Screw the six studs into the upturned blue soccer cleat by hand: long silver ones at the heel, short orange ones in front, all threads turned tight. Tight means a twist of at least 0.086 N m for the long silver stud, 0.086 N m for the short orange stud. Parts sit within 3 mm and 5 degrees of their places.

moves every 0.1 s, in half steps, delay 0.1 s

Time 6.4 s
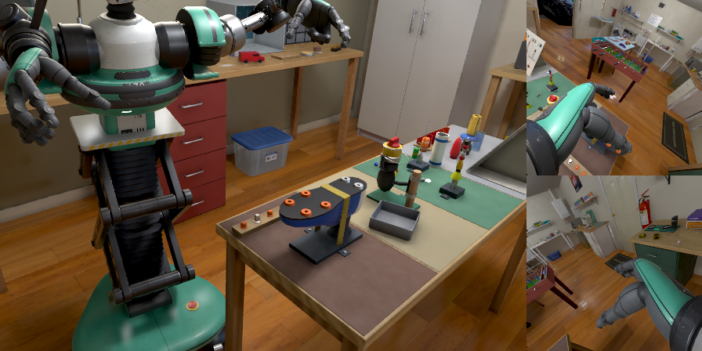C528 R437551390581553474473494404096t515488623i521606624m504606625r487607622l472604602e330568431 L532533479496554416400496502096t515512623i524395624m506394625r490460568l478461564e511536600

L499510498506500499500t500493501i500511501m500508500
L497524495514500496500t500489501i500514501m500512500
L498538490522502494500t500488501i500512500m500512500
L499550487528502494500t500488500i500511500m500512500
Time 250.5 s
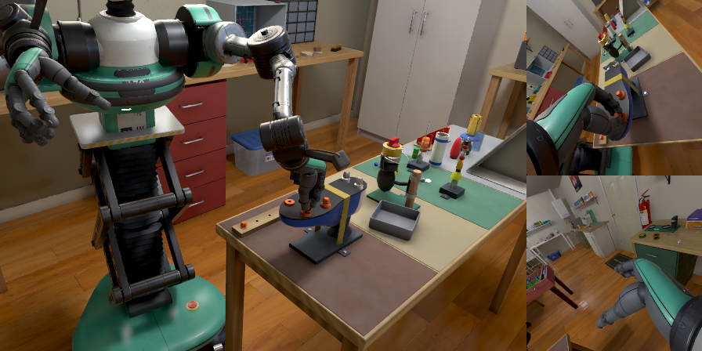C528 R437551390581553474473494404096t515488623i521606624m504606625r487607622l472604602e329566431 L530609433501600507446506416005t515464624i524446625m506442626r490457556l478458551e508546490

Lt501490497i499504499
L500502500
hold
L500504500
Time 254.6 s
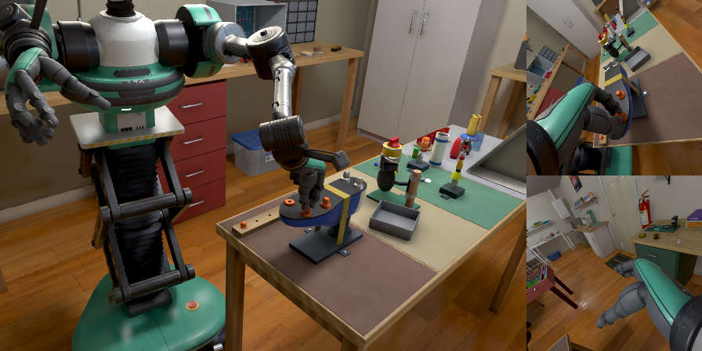C528 R437551390581553474473494404096t515488623i521606624m504606625r487607622l472604602e329566431 L530609432501600507446507416003t515463624i524447626m507443626r490457556l478458551e508546489

L501504502492500502500t500501500i500499500m500499500
L502506504490500502500
L502506504490500502500t500501500i500498500m501498500
Lt500502500i500498500m500497501
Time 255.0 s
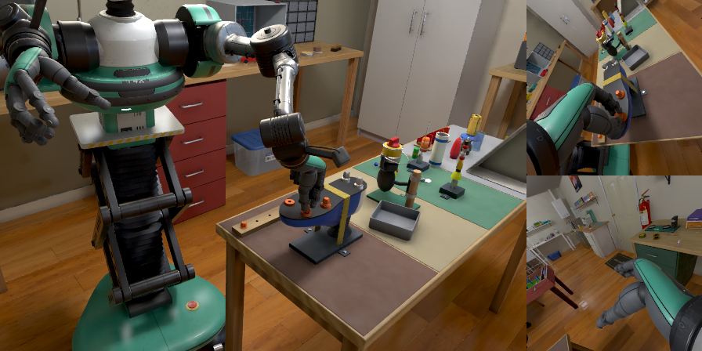C528 R436551390581553474473494404096t515488623i521606624m504606625r487607622l472604602e329566431 L530609432500600503446502416006t515465624i524446626m507442625r490457556l478458551e510545492

Lt500503500i500496500m500495501
L500504500t500505500i500491500m500493501r500500503l500500502
Li500491500m500495500r500502506l500502505
Lt500501500i500494500m500500499r500501504l500501503
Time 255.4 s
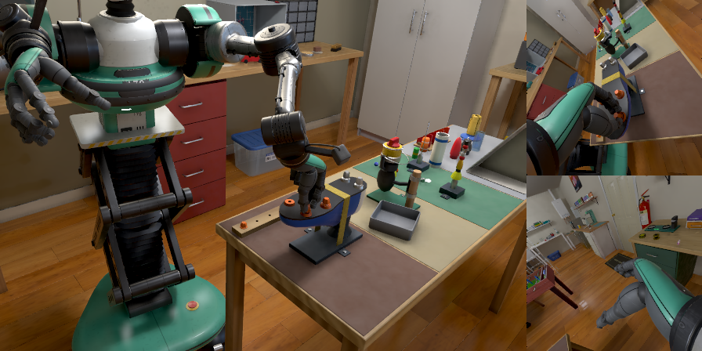C528 R437551389581553474473494404096t515488623i521606624m504606625r487607622l472604602e329566431 L530610433500600500446500416013t515468624i524442625m507438626r490457557l478458552e512544493

Lt500494500i500504500m500506499r500502507l501502506
L500498500500504500500i500505500
L500500500500512500500t500494500i500505500m500505500
L500500500500530500500t500498500i500501500m499500500
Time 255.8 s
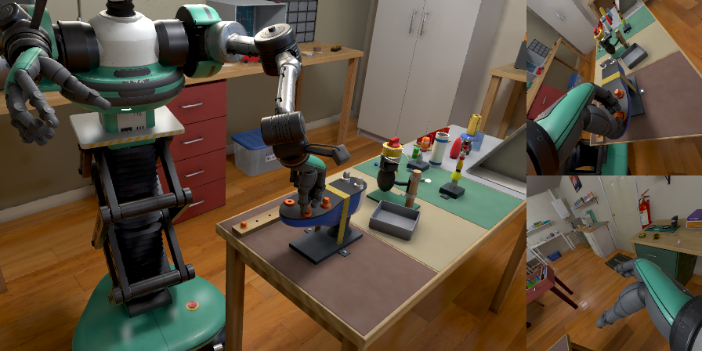C528 R437551390581553474473494404096t515488623i521606624m504606625r487607622l472604602e329566431 L530610432500600500444500417010t515466625i524441625m507440625r490460565l479461559e512544493

L500500500500554500500t501494498i499502499m499503499r500500499
L500502500498580501500t501489496i499504498m499505497r500500497l500500497e538470544
L501500502498596501500t501486495i499506498m500507497
L499500503500604500500t500486495r500500497e546464571
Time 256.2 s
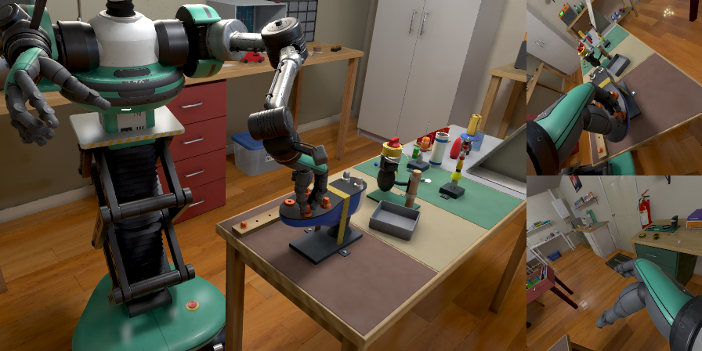C528 R437551389581553474473494404096t515488623i521606624m504606625r487607622l472604602e329566431 L530610432500600500419500442007t516464624i523443625m506441625r490460565l479461559e517540499

L499500503500604500500m500507498r500500497l501499498
L501500502500604500500t499486495l501499498
L501500502499606503500m500507497r500500497l501499498e541488589
L501500502499606503500l500500498
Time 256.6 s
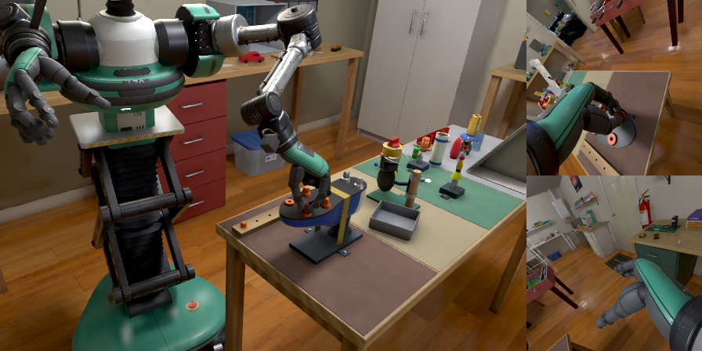C528 R437551390581553474473494404096t515488623i521606624m504606625r487607622l472604602e329566431 L529610432500600500402500522006t517463624i523444625m506442625r491460561l479460555e528534518

L499500503499606503500r499500497l500500498
L499500503498606501500e526514580
L502500504498602501500t498487495r500499498l500499498
L501500502498590501500
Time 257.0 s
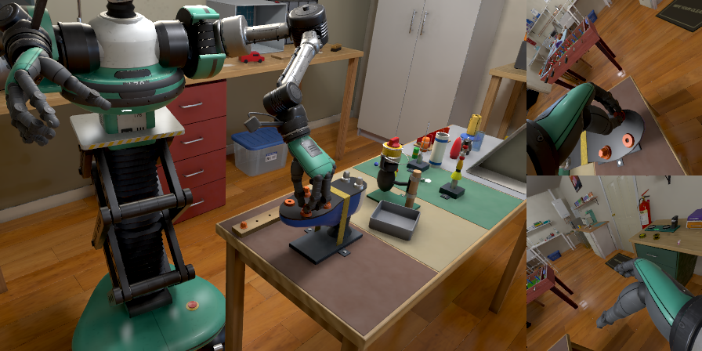C528 R437551389581553474473494404096t515488623i521606624m504606625r487607622l472604602e329566431 L529610433500600501445499584006t516463624i523443625m506441625r490460558l479460553e534536534

L501500502498580501500
L501500502499574503500i499505498r499499499l500499499
L502500499499574503500e506536508
L500500500498574501500e506556495
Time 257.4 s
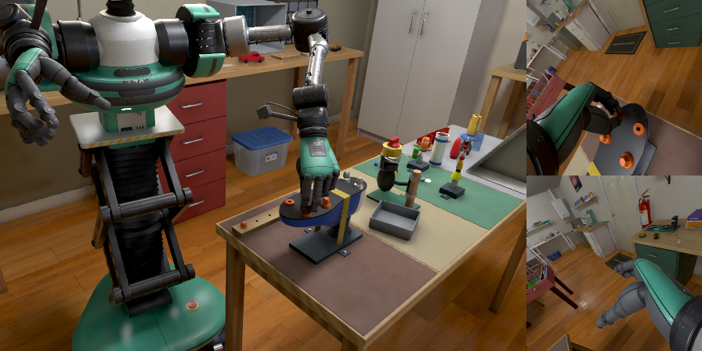C528 R437551389581553474473494404096t515488623i521606624m504606625r487607622l472604602e329566431 L529610433500600500500500600006t515463624i523444625m506441625r490458557l478458551e535542539

L500498500500580500500r500498499e503570483
L502498499500590500500
L502500499500598500500
L500498500498604501500
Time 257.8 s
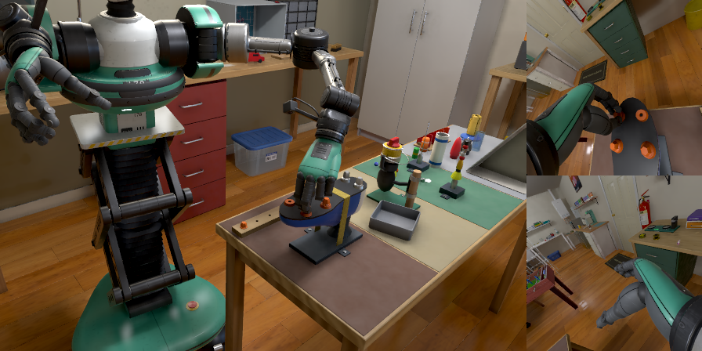C528 R437551390581553474473494404096t515488623i521606624m504606625r487607622l472604602e329567431 L530610433500600501556500583006t515463624i523444624m506441625r490457556l478458551e535553531

L500496500498606501500
L501496497500608500500
L499494498500588500500
L497494499500548500500
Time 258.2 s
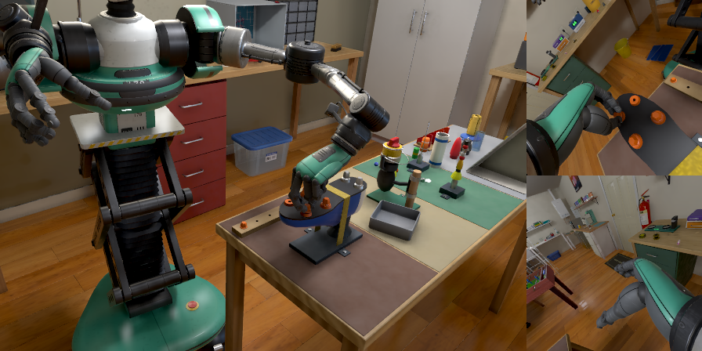C528 R437551389581553474473494404096t515488623i521606624m504606625r487607622l472604602e329567431 L530610433499600500597501522006t515463624i523444624m506441625r490457556l478458551e526557510

hold
hold
hold
L498498501500500500500
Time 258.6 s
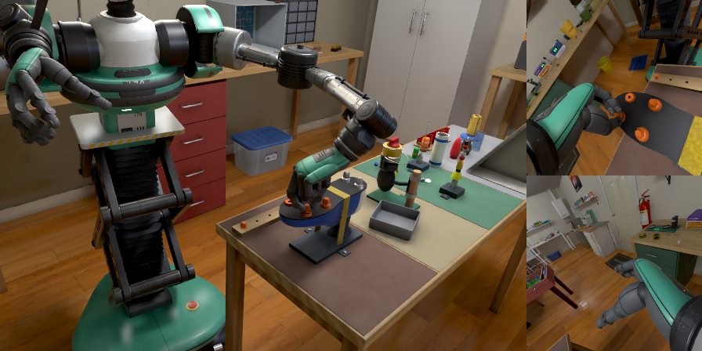C528 R437551390581553474473494404096t515488623i521606624m504606625r487607622l472604602e329567431 L530610433498600500599502510006t515464624i523445624m506442625r490457556l478458551e525557508

hold
hold
hold
L497496499500498496500t499490497i500501499m500504498
